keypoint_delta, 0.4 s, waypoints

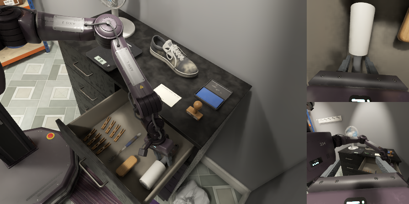R -344 383 141, 33 7 94, 94 -6 -33, 110. L 121 775 334, 32 91 -25, -72 41 56, 45. Camera 802, 8 77 63, 100 -10 0

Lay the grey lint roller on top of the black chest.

R500500499499501500499500500 L500500500527483477469516522
